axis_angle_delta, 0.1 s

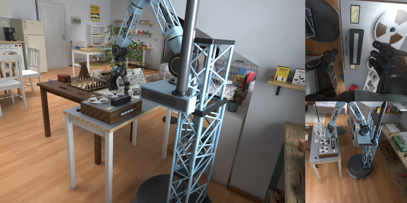R 554 33 218, -1 0 -100, 99 12 -1, 97, tips 0 -66 176, 30 55 178, 0 55 178, -30 54 178. Base. Camera -507 1002 630, 57 -75 -33, -78 -63 8

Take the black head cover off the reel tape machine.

position: 0.0 0.3 0.0; rotation: 0.79 -0.61 0.10 0.3; gripper: 8.5; thumb: 0.0 1.0 0.0; index: 0.0 -0.5 0.0; middle: 0.0 -0.5 0.0; ring: 0.0 -0.5 0.0
base: 0.0 0.0 0.0
